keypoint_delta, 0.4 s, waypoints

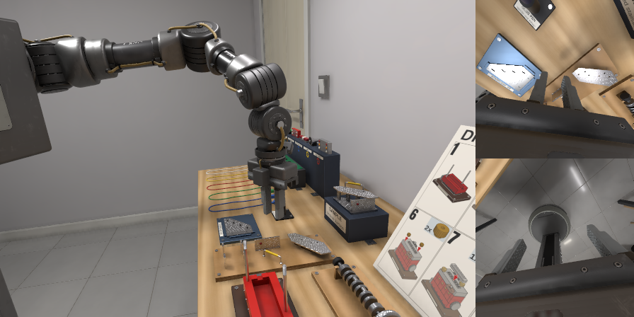R -316 61 212, 0 100 0, -31 0 -95, 110. L 61 296 581, 0 100 0, 66 0 -75, 26. Base. Camera 358, -2 27 96, 100 8 0

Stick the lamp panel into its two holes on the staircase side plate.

R500499500 L481513451479499489521499510 B500500500
